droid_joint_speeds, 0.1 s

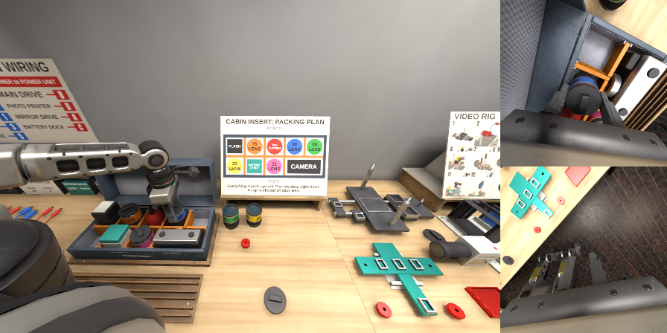R joints 83 80 -59 120 102 -111 42, 330 -351 272, 0 0 -100, 0 -100 0, 22. L joints 77 98 -94 118 84 -75 -28, 297 440 87, 1 0 -100, -76 -65 0, 55. Torso joints 466. Base. Head 31 34. Camera 115 46 507, 70 43 -57, 52 -85 0

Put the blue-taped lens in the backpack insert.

[0.00, 0.00, 0.00, 0.00, 0.00, 0.00, 0.00, 0.80, 0.00, 0.00, 0.00, 0.00, 0.00, 0.00, 0.00, 0.37, 0.000, 0.000, 0.000, 0.00, 0.00, 0.00]
